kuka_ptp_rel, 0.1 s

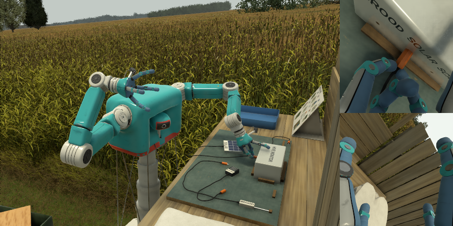R joints 32 78 53 137 -94 89 -61, 313 -373 498, 97 23 -7, 24 -95 18, 126, tips 0 -73 123, 72 0 123, 0 72 123, -72 0 123. L joints 88 45 -89 98 -122 69 88, 568 159 62, 53 6 -84, 84 10 54, 67, tips 0 98 106, 8 0 122, 0 17 79, -7 0 122. Torso joints 450. Base. Camera 964 -1226 783, -52 79 -33, 84 55 0

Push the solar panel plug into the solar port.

R: PTP_REL {A1 0.02, A2 0.00, A3 0.13, A4 0.03, A5 0.09, A6 0.08, A7 0.02}
L: PTP_REL {A1 0.02, A2 0.20, A3 0.03, A4 1.00, A5 -0.26, A6 0.45, A7 0.72}
L: GRIP(67.6)
L: SET_ring({ring_x 1.9, ring_y 0.0, ring_z -1.3})
